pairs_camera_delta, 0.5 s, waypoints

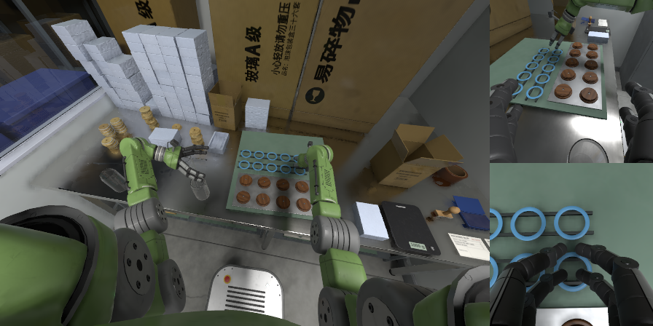R 306 4 883, 7 14 99, 99 10 -8, 9, tips 19 -12 147, 18 12 146, -18 13 146, -18 -13 146. L -176 0 690, 91 22 34, 4 79 -61, 126, tips 19 73 146, 18 -73 147, -18 -73 147, -18 73 147. Base. Camera 1523, 0 -61 -79

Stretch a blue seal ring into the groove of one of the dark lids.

R: position x=+2 y=+21 z=+28 rotation rx=+0.1 ry=+0.0 rz=+0.0 grip=+1 thumb thumb_x=+0 thumb_y=+0 thumb_z=+0 index index_x=+0 index_y=+0 index_z=+0 middle middle_x=+0 middle_y=+0 middle_z=+0 ring ring_x=+0 ring_y=+0 ring_z=+0 | L: position x=+0 y=+0 z=+0 thumb thumb_x=+0 thumb_y=+0 thumb_z=+0 index index_x=+0 index_y=+0 index_z=+0 middle middle_x=+0 middle_y=+0 middle_z=+0 ring ring_x=+0 ring_y=+0 ring_z=+0
